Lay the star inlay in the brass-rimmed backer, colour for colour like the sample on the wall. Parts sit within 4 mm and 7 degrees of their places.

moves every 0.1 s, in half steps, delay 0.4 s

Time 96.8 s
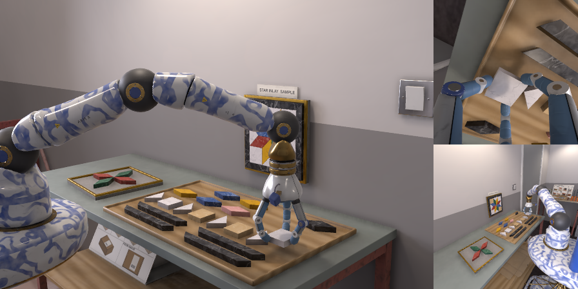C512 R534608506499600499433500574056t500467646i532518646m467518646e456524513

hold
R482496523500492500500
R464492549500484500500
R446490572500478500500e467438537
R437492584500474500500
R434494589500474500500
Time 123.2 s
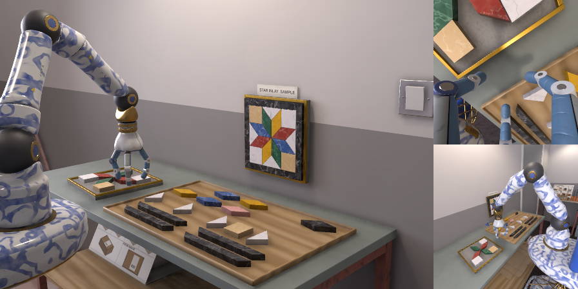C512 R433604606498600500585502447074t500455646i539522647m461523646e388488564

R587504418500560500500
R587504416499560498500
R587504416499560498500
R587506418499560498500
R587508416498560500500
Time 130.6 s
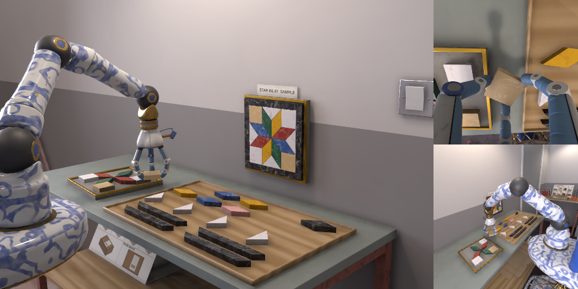C512 R439606632500600499520499402057t500466646i532518647m467519646e384506585

R438504590502474500500
R436506590502474500500
R439508586502474500500
R450508573502478500500t500506498i486495496m513495497
R463506553502484500500
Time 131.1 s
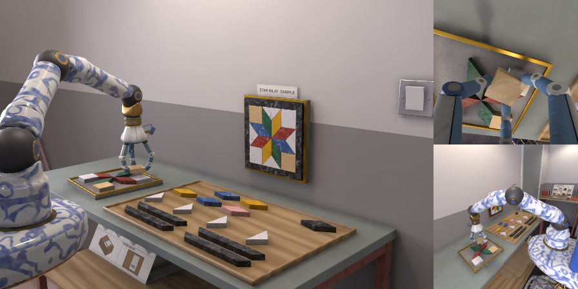C512 R422607657500600498544498410057t500467646i533518647m467519646e381517593

R481504528502490500500
hold
hold
hold
R500512500502502500500
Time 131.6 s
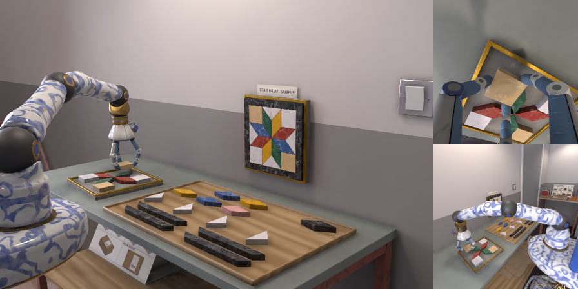C512 R410609674501600498560498420057t500467646i532519647m467519646e382532599

R500524500
R500524498
R503516497
R500508498
R500504498i486496497
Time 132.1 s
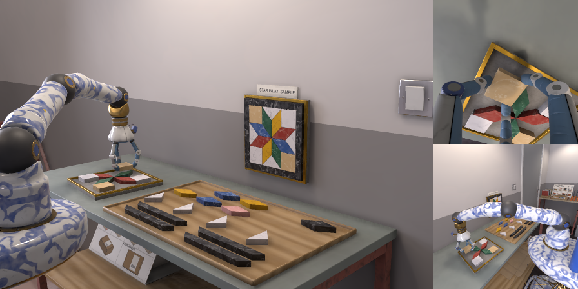C512 R410612674501600499559499420057t500467646i532519647m467519646e382532600

hold
R500500500
hold
hold
Rt500504499i489497497m510496498
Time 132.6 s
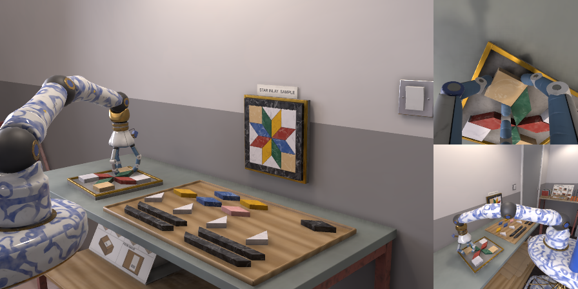C512 R410615673501600499559499420057t500467646i532519647m467519646e382533600

Rt500501499i496499499m503499499
Rt500499500i501500500m499500500
Rt500499500i501501500m499501500
Rt500498500i501501500m499501500
Ri501501500m499501500
R500498500
R500488500
R500476498
R500460498t500498500m501500500
R505450497m501499500
R527450480t500498501i500499500
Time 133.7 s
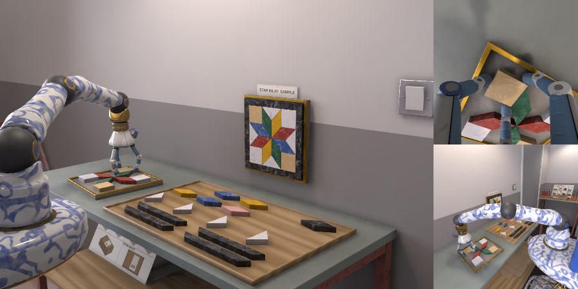C512 R410615674501600499559499420062t500464646i535520647m465520646e382533600

R547456464e504460482
R535472471t500499501e501474488
Rt500499500e503492497
hold
hold
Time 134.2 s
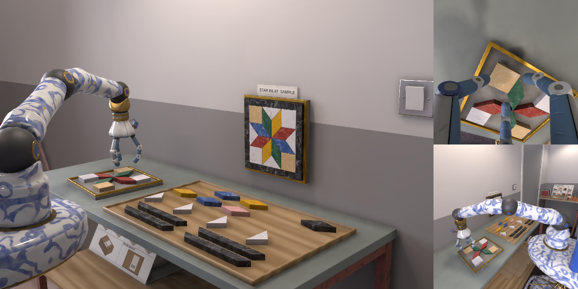C512 R414603671501600500559499420063t500461646i535520647m465520646e383525597

hold
Rt500494502i505503502m495503502
Rt500484503i517510503m483510503
Rt500470502i528516501m472517501
Rt500467499i529517498m471517499
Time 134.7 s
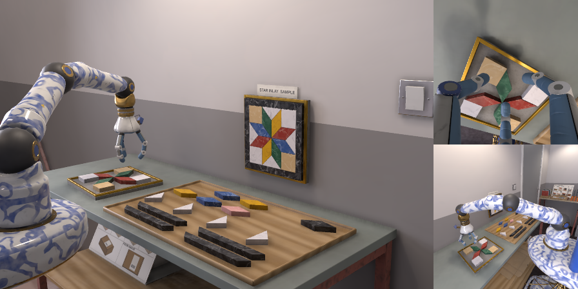C512 R417601668500600499559499420064t500460647i535520647m465520646e383524596

Ri520512497m479512497
Rt500487497
Rt500493498
hold
Rt500500499
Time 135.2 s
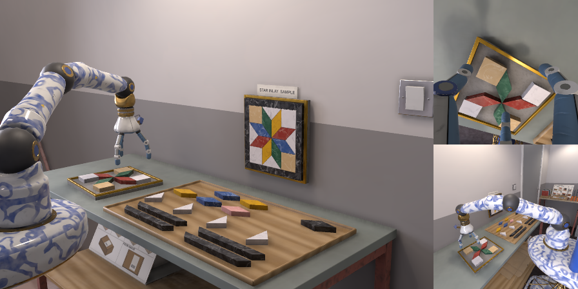C512 R417601668500600499559499420139t500423648i567538648m432539648e383524596

R502498499t500505500i498499500m502499500
R515492489500492500500t500510500i493496499m507496499
R528488478500484500500t500513500i491495499m510494499
R540488468500476500500t500511500i491495499m509495499
R548490462500470500500t500507500i490495500m510494500
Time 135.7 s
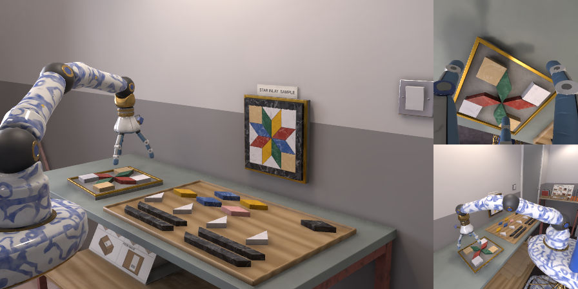C512 R417601668500600499559499420142t500418646i570540647m429541647e383524596

R552492461500468500500t500505500i489494500m511494500
R553496459498468500500t500504500i489494500m511494500
R552498461498468500500t500505500i490494500m511494500
R552498461500468500500t500507500i490494500m511494500
R553500459500470500500t500508500i490494499m511494499
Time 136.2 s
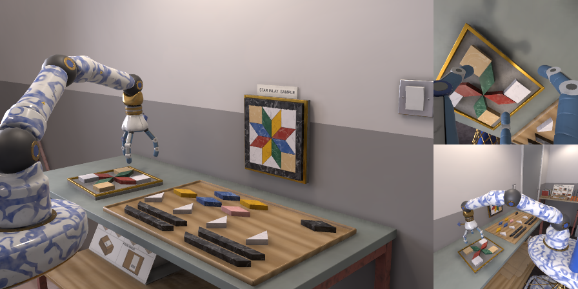C512 R428598660500600500577500436112t500435647i554532647m445532647e387517592

R553500459500470500500t500509500i490494495m510494495
R551502458500468500500t500509500i490494491m510494491
R552502461500468500500t500509500i494497494m505497494
R552502461498468500500t500510498i495497494m504497494
R553504459498468500500t500511493i496498495m503498495
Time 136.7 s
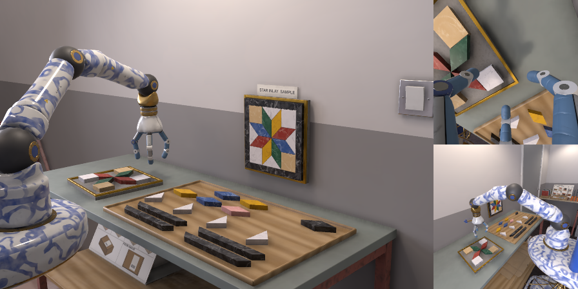C512 R443598648500600499592500462079t500445647i538522645m462522645e395512587

R553504459500470500500t500512489m503498496
R552506461500470500500t500510493i497498499m503498499
R552508461500468500500t500510499i489493494m512493494
R551508458500468500500t500498500i500500499m500500499e527500488
R553508459500468500500t500499497i502501500m498501500
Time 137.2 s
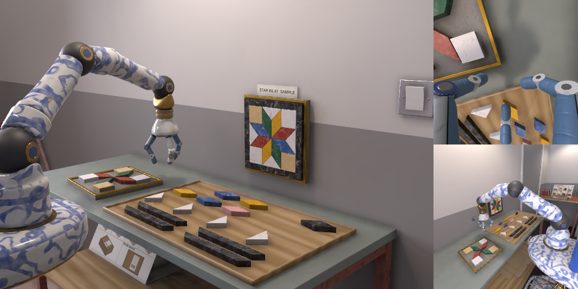C512 R457599637500600499600500492054t500463640i529517635m471517635e404509583

R552510461500468500500t500497497i506503502m494504502
R552510461500468500500t500500498i503502501m497502501
R553510459500470500500t500500498
R553512459500470500500
R552514461500468500500t500500499
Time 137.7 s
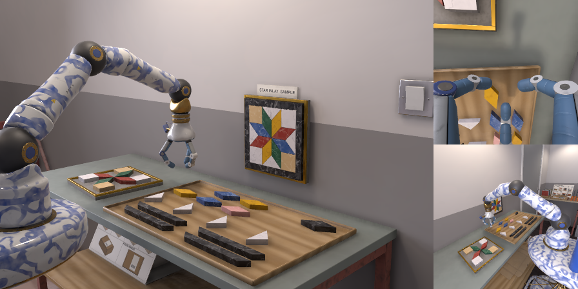C512 R471602627499600499597501522048t500467635i527515633m473516633e413510579

R551514458500468498500
R551516458500468498500
R552516461500468500500
R552518461500468500500
R551520458500470500500
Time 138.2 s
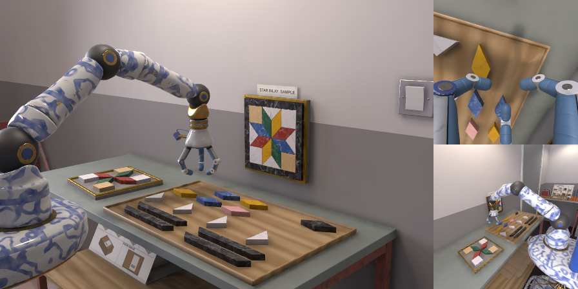C512 R486605616499600499586501551050t500467634i528516634m472516634e424512574

R550520460500470500500
R542522469499474498500
R530522476500482498500
R515512487500490500500
hold
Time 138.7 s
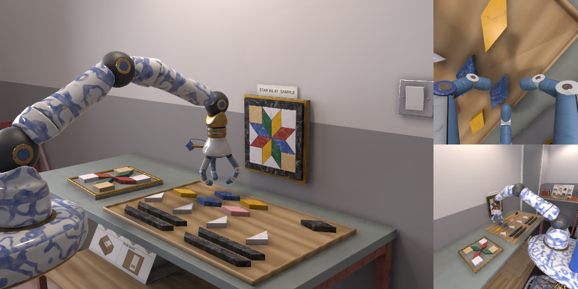C512 R500610605499600499567502574050t500467634i528516634m472516634e435518568

R500500500
hold
R500502500
R500512500
R502522499500502498500
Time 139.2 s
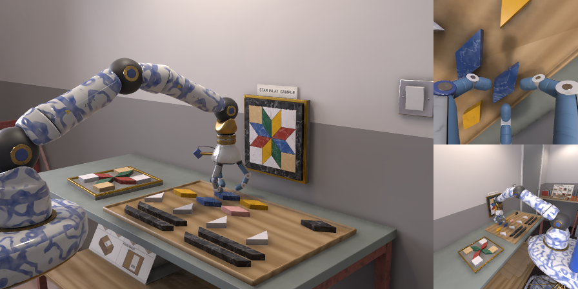C512 R504613601499600499560502580050t500467634i528516634m472516634e438521567

R502520499
R500512500
R498506500
hold
hold
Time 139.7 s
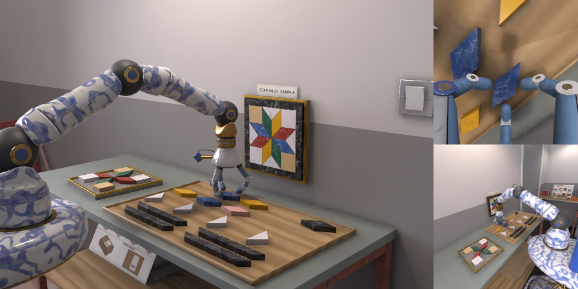C512 R504617601500600499561501579050t500467634i528516634m472516634e438522567

Rt500503499i498499499m502499499
Rt500505499i496498499m504497499
hold
Ri496498500m504497500
Rt500497501i495497500m501500500
Rt500498501i498499499m502499499
Rt500501499i497498497m504498497
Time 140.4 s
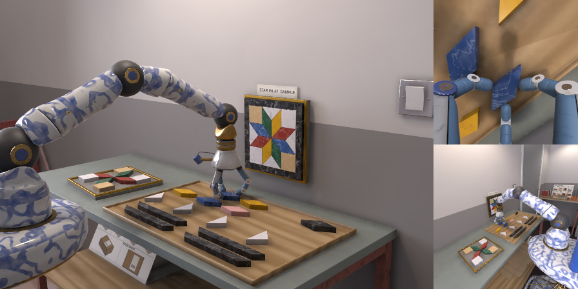C512 R504618601500600499561501579044t500470633i526515633m474515633e438522568

Rt500503499i496497497m506497497
Rm505497498
Rt500504498i496497498
Rm503496498
hold
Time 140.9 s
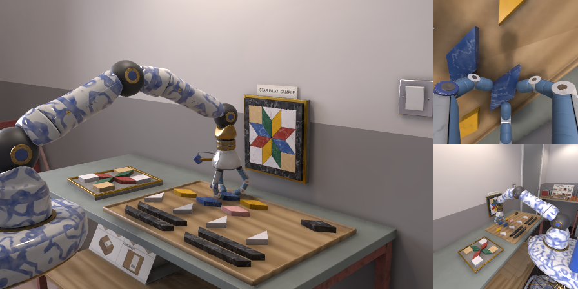C512 R504618601500600499561501579040t500469633i523514632m477514632e438523568

hold
R500496500
R500490500
R500480500
R500470500
R500462500
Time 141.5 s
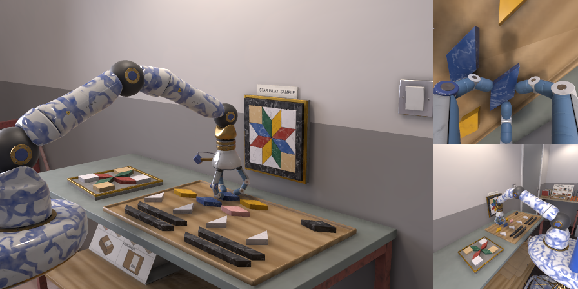C512 R504618601500600499561501579039t500469633i522513632m478514632e438522568

R500460500
R500472500
hold
hold
hold
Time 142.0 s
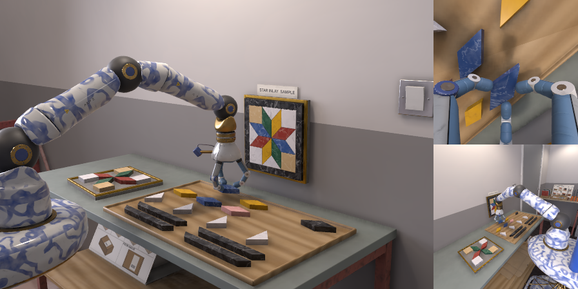C512 R504610601500600499561501579039t500469633i521513632m478514632e437519566

Rt500504498i498497499m502495498
hold
hold
hold
hold
R474496516500504500500
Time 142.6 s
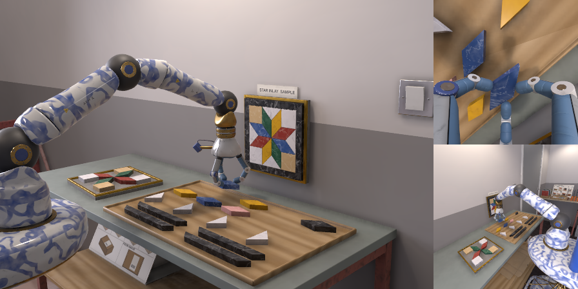C512 R504608601500600499561501579039t500469633i521513632m478513632e437518566

R445492532500510500500
R421490549500514500500
R406492558500516500500
R401494561500518500500e435470532
R401494563500518502500e435478532
R401496563500518502500
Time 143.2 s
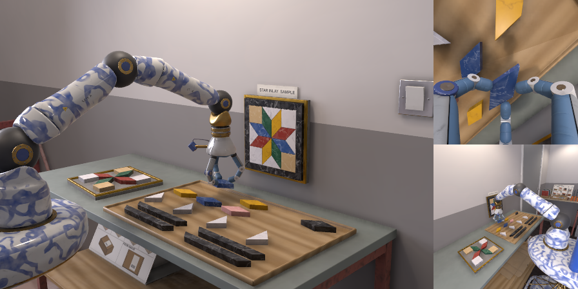C512 R496607606500600499565501576039t500469633i521513632m478513632e430513569

R401498561500520500500
R400498561500520500500i500497499
R400500561500518502500
R401502563500518502500
R401502563500518500500
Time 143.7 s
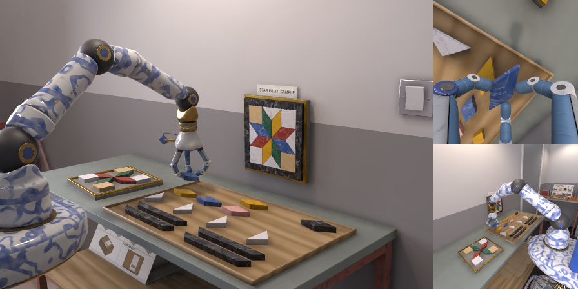C512 R469606623500600499577501564039t500469633i521513632m478513632e412507577

R401504561500518500500
R401504561500518500500
R401504561500518502500
R400506561501518502500
R400508561502518500500
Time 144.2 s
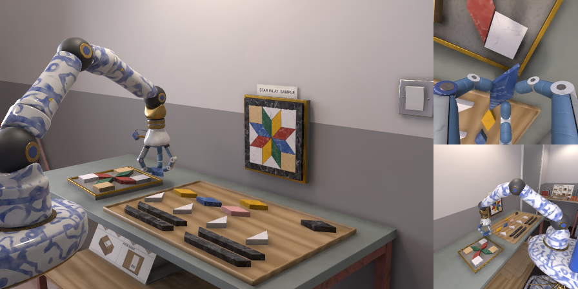C512 R442607640501600498587500549039t500469633i521513632m478513632e397507584

R404508560500518500500
R421510549500514500500
R442510536502510500500
R469506519502506500500
hold
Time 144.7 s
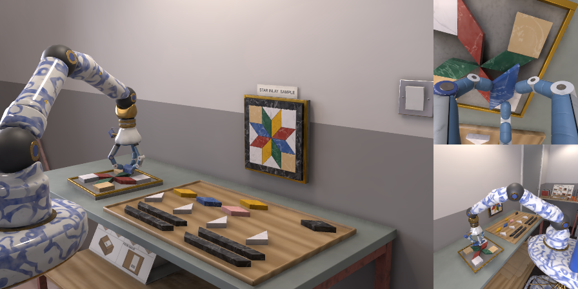C512 R415609657500600498594500533039t500469633i521513632m478513632e384514591

hold
hold
hold
hold
R500508500
